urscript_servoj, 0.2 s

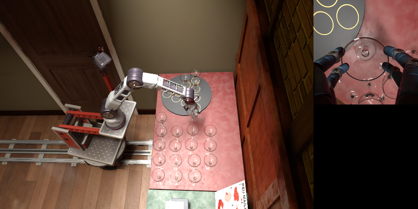R joints -13 33 94 8 48 37, 902 167 144, 6 12 -99, 88 -48 -1, 74, tips 19 -48 147, 18 42 147, -18 43 147, -18 -44 147. Torso joints 312. Base. Camera 1168 -876 1852, -27 50 -82, 95 28 -13
servoj([-0.2323, 0.5794, 1.6327, 0.1435, 0.8451, 0.6412])
rq_move(105)
set_thumb([0.019, -0.048, 0.147])
set_index([0.018, 0.042, 0.147])
set_middle([-0.018, 0.043, 0.147])
set_ring([-0.018, -0.044, 0.147])
set_torso([0.312])
set_base([0.000, 0.000, 0.0000])

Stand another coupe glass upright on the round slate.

servoj([-0.3201, 0.5591, 1.6569, 0.1383, 0.8352, 0.6967])
rq_move(135)
set_thumb([0.018, -0.038, 0.147])
set_index([0.018, 0.026, 0.145])
set_middle([-0.018, 0.026, 0.145])
set_ring([-0.018, -0.025, 0.145])
